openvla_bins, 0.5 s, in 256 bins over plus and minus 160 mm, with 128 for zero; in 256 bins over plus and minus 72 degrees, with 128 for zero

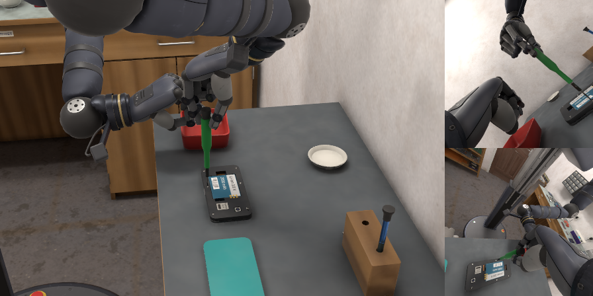R -23 -45 907, -1 80 60, -90 -26 34, 1, tips 16 37 124, 16 61 125, 7 45 63, -10 43 56, -22 42 51. L -26 -57 1036, 85 29 44, -51 69 52, 0, tips 21 -44 81, 17 -48 124, 6 -44 74, -10 -40 66, -23 -38 60. Base. Camera 1489, -1 -83 -56

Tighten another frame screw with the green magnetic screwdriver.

128 129 129 128 128 128 0 128 128 128 128 128 128 128 128 128 128 128 128 128 128 128 128 128 128 128 128 128 0 128 128 128 128 128 128 128 128 128 128 128 128 128 128 128 128 128 128
